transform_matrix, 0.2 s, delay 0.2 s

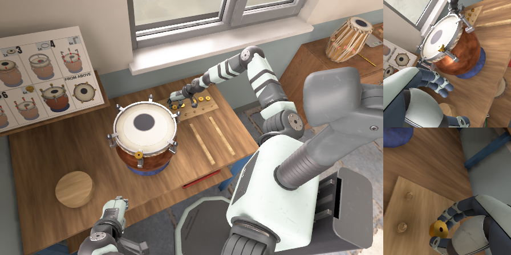R 531 -376 54, 1 0 -100, 94 33 1, 20, tips 12 23 104, 20 56 105, 5 55 105, -8 34 49. L 397 241 322, -3 -1 -100, -51 86 0, 43, tips 13 -12 105, 20 -67 105, 5 -67 105, -8 -34 55. Base. Camera 246 316 1012, 13 -54 -83, -90 -42 13
right matrix: -0.328 0.945 0.005 0.531 0.945 0.328 0.004 -0.376 0.002 0.006 -1.000 0.054; gripper: 0.020; thumb: 0.012 0.023 0.104; index: 0.020 0.056 0.105; middle: 0.005 0.055 0.105; ring: -0.008 0.034 0.049
left matrix: -0.862 -0.506 -0.028 0.397 -0.506 0.862 -0.013 0.241 0.030 0.003 -1.000 0.322; gripper: 0.043; thumb: 0.013 -0.012 0.105; index: 0.020 -0.067 0.105; middle: 0.005 -0.067 0.105; ring: -0.008 -0.034 0.055
base: 0.000 0.000 0.000

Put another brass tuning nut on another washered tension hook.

right matrix: -0.296 0.955 0.006 0.539 0.955 0.296 0.005 -0.351 0.003 0.007 -1.000 0.122; gripper: 0.005; thumb: 0.014 0.033 0.102; index: 0.019 0.050 0.103; middle: 0.005 0.050 0.103; ring: -0.008 0.035 0.048
left matrix: -0.862 -0.506 -0.027 0.397 -0.506 0.862 -0.014 0.241 0.031 0.002 -1.000 0.322; index: 0.020 -0.068 0.105; middle: 0.005 -0.068 0.105; ring: -0.008 -0.033 0.055
